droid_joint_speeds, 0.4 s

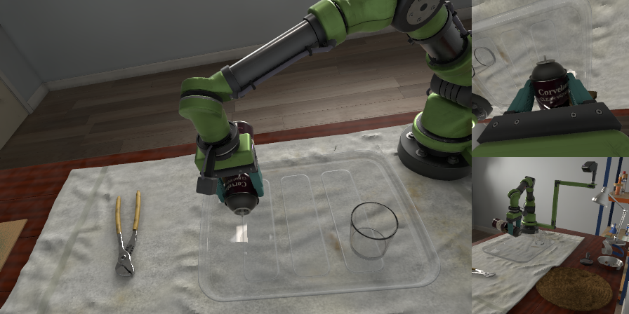R joints -28 39 -15 69 -19 94 77, 468 168 160, -9 -2 -100, 100 -3 -9, 64. Camera 397 540 615, 12 -71 -69, -98 1 -18

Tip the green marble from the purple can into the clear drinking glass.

[0.09, 0.26, 0.00, -0.50, -0.30, 1.14, -0.17, 0.43]
